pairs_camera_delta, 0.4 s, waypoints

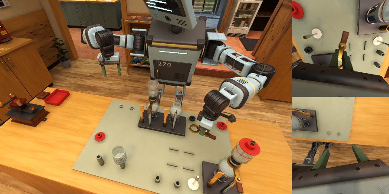R -197 -137 829, 2 74 67, -100 6 -4, 72. L 281 171 697, 1 74 67, -55 56 -62, 13. Base. Camera 750, -1 -73 -68

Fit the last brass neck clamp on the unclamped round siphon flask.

R: position x=+0 y=+0 z=+0 | L: position x=-38 y=-65 z=-11 rotation rx=+0.7 ry=+18.7 rz=+17.0 grip=-13 | base forward=+0 left=+0 turn_left=+0.0
